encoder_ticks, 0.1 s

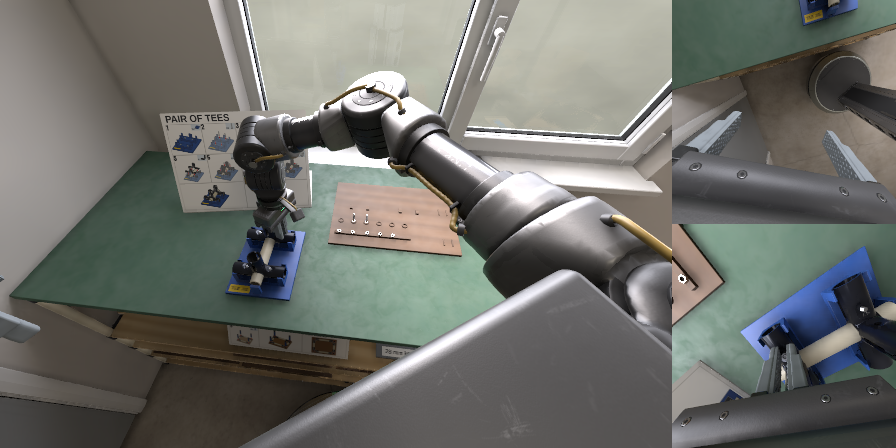R joints 90 5 -112 69 -69 8 118, 586 -87 76, 0 0 -100, -61 79 0, 9. L joints 136 42 -120 127 -73 28 -69, 420 290 334, 0 0 -100, -87 -50 0, 110. Torso joints 765. Base. Camera 119 -33 656, 57 -27 -77, -43 -90 0
3071,2103,775,2834,1258,2133,3390,9,3598,2528,688,3495,1221,2369,1259,110,765,0,0,2048

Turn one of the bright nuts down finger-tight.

3069,2105,780,2834,1254,2130,3393,24,3598,2527,688,3495,1221,2369,1258,110,765,0,0,2048
